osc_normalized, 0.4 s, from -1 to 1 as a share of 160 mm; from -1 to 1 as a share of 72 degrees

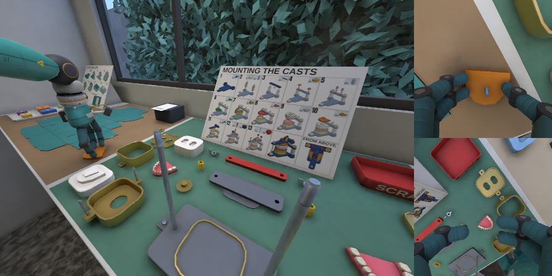R 333 -360 1041, 0 0 -100, -93 -36 0, 34, tips 0 -27 130, 12 25 130, -12 25 131. L 594 375 823, 1 0 -100, -91 -41 -1, 45, tips 0 35 145, 12 -29 146, -12 -26 146. Base. Head 0 28. Camera 199 0 1070, 88 0 -47, 0 -100 0

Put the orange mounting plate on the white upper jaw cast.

[0.000, 0.000, 0.000, 0.000, 0.000, 0.000, 0.45, 0.000, 0.000, 0.000, 0.000, 0.000, 0.000, 0.000, 0.000, 0.000, -0.010, -0.001, 0.391, 0.000, 0.000, 0.000, 0.52, 0.000, 0.000, 0.000, 0.000, 0.000, 0.000, 0.000, 0.000, 0.000, 0.000, 0.000, 0.000, 0.000, 0.000]
